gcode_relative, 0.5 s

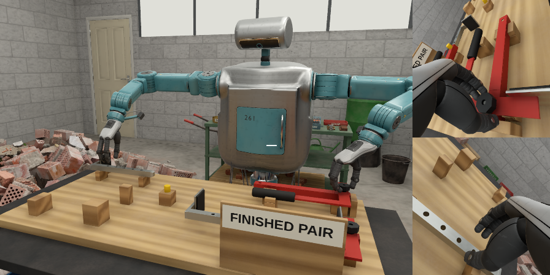R 460 -493 895, 0 0 -100, 100 0 0, 36, tips 15 22 124, 21 72 125, 4 73 125. L 449 306 886, 0 1 -100, -61 79 1, 38, tips 15 -20 124, 21 -73 126, 4 -73 125. Base. Camera 1411 221 1222, -92 -33 -22, -34 94 0

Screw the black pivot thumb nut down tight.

T1 G91 G1 X0.0 Y0.0 Z0.0 A0.0 B0.0 C0.0 S35.9
T2 G91 G1 X-0.1 Y-1.1 Z0.1 A0.1 B0.0 C41.6 S37.7
